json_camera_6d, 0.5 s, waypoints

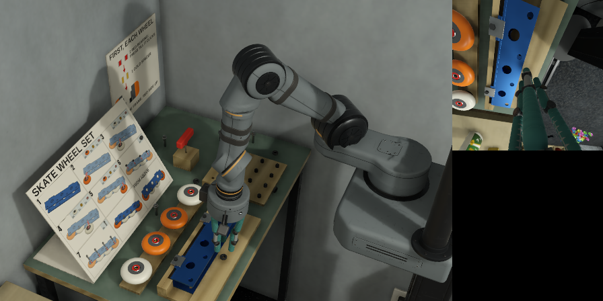R -5 241 1600, -6 73 68, 82 -35 45, 26. Base. Camera 1304, 1 -75 -66
{"arm": {"position": [-0.005, 0.241, 1.600], "rotation": [-0.570, -0.585, 0.577, 0.820, -0.354, 0.451], "gripper": 0.026}, "base": [0.000, 0.000, 0.000]}

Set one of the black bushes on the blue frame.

{"arm": {"position": [-0.007, 0.273, 1.622], "rotation": [-0.545, -0.597, 0.589, 0.836, -0.337, 0.432], "gripper": 0.026}, "base": [0.000, 0.000, 0.000]}
